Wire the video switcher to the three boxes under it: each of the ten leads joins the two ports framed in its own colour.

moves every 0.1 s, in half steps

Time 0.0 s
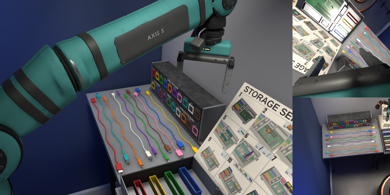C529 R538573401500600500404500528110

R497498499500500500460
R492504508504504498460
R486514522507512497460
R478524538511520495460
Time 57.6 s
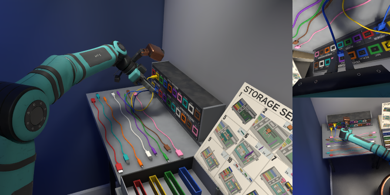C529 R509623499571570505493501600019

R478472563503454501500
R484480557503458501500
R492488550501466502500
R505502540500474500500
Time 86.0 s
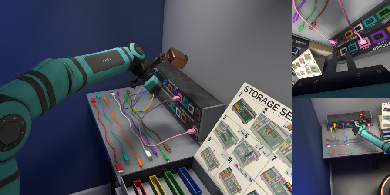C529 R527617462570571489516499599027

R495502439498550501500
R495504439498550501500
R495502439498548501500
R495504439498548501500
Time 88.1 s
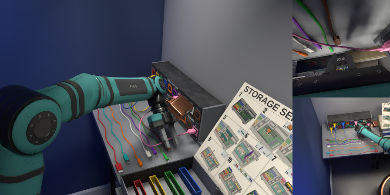C529 R527649430532571437589500545027

R495512504501502502500
R493520510
R491520515
R486516524
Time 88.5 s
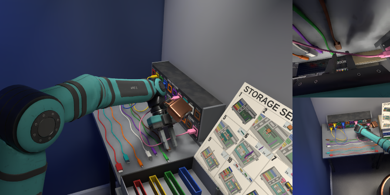C529 R526653433531571437590501544027

R484512527
R485512526
R487514521
R490514513
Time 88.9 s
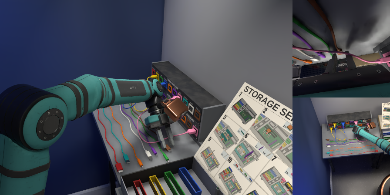C529 R524655437531571437590501544027

R492510508
hold
R496500502
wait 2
R498500501500500500473
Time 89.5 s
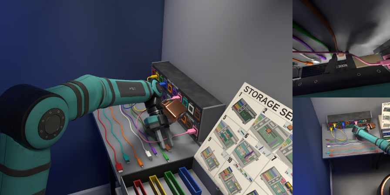C529 R523656438531571437590500544027

hold
R497500499
hold
R499498494500496500500
R503494488500490500500
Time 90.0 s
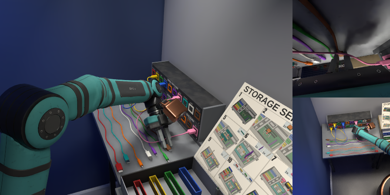C529 R524656438532571437589500545016

R506486480500482500500
R509478476502476499500
R506470480502470499500
R502462490502466499500
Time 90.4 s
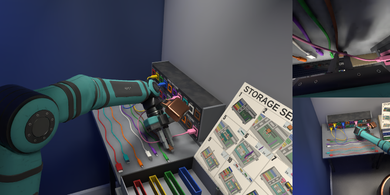C529 R525653434540571442582500558016

R498454501500462500500
R493448510500458500500
R492444517500456500500
R491442524502454499500
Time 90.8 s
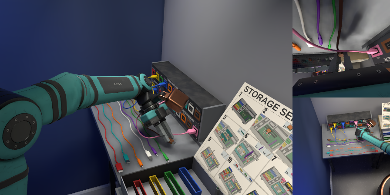C529 R525645436553571454565501576016

R491446528502454499500
R492450530501454497500
R494456531500454500500
R496464530500452500500
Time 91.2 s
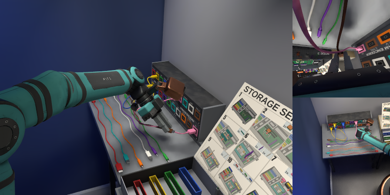C529 R524637442564571470542501591016

R498472529502452499500
R499482527502452499500
R501486526502454499500
R505494526502454499500
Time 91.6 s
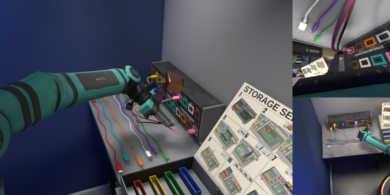C529 R524634447570571489515501599016

R507496525502454499500
R509500525502454499500
R509504525500454500500
R511508524502454499500
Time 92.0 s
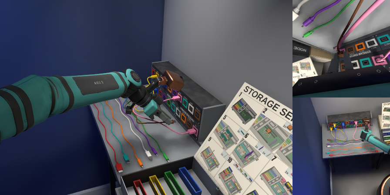C529 R525635451570571508488501599016

R520518526503456501500
R533534529503458501500
R546546530500468500500
R554548528500482500500
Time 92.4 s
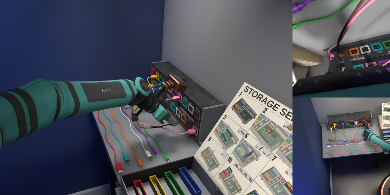C529 R530640456566571523467500594016

R554538524
R548522518
R536508512
hold
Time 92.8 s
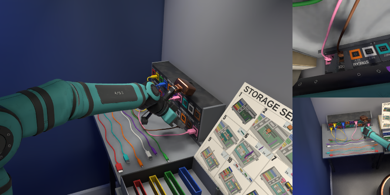C529 R540645460566571525464500593016

hold
hold
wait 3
R501496502
R505496502502498499500
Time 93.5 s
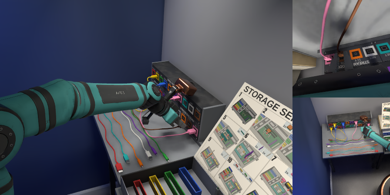C529 R540645460566571525464500593016

R509496505
R511496504
R511496504
R510498502
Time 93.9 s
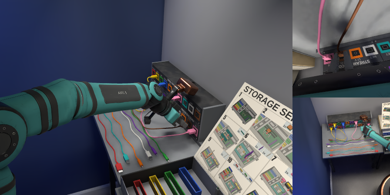C529 R542645461566571526464500593016

R511498504
R513498505
R513498505
R516498506
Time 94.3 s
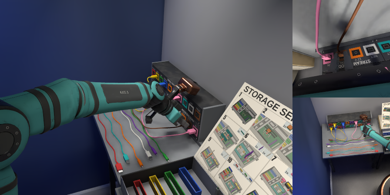C529 R543645461565571525464500593016

R516498506
R516498506
R521498508
R524500509
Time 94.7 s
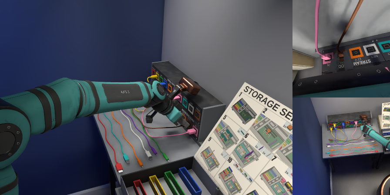C529 R543645461564572525464500593016

R500498500501500497500
hold
hold
hold
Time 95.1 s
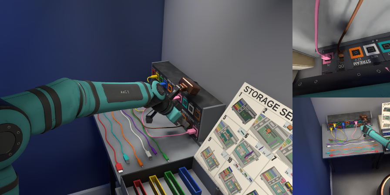C529 R543645461565572525464500593016

hold
hold
R502500499503500497510
R500500500
R497500499
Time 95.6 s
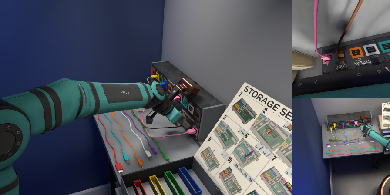C529 R544645462566571525464500593026

R491498495
R478496490
R466494487
R447488480
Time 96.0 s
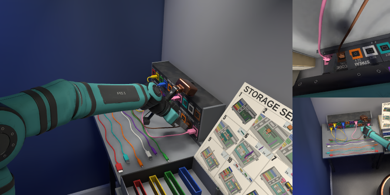C529 R540645460566571526464500593026

R431478474
R423458471
R431436472
R449412479
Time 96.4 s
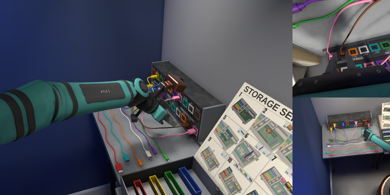C529 R528638456566570526464500593026

R468396488
R482394499500498500500
R485402511500494500500
R481424530500488500500
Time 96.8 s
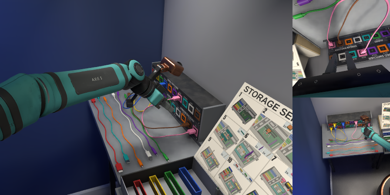C529 R525623455566570526463500593026

R473446547500480500500
R463470574500472500500
R454488593500464500500
R446500610500458500500
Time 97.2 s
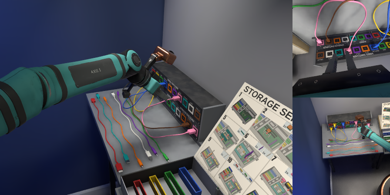C529 R520616467561571535450500586026

R443504617500454500500
R440504621502454499500
R439506624503452501500
R439504624503452501500
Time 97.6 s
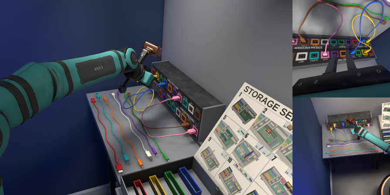C529 R509617490548571552426501567026

R439504624503452501500
R439504624502452499500
R438506622503452501500
R439506624503452501500
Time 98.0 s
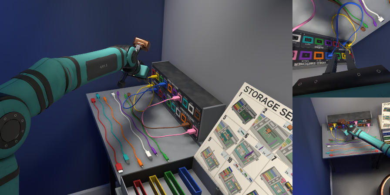C529 R498619511532571563410500544026

R438506622501452502500
R438506622500452500500
R440508621501452502500
R441522618503452501500
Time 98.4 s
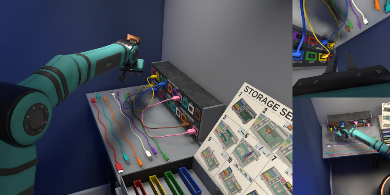C529 R488620532513571569402500518026

R446540610503454501500
R457570589503458501500
R469594568503464501500
R482606543501472502500
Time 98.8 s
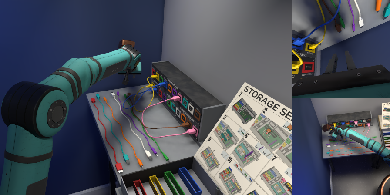C529 R481630546497571571400500496026

R490604526501480502500
R495584513500486500500
R496566506500490500500
R499536503
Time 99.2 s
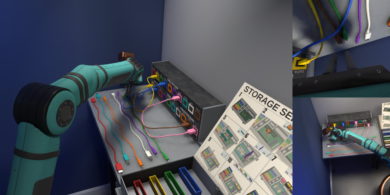C529 R480647550490571570401500485026

hold
R499504498
hold
hold
hold
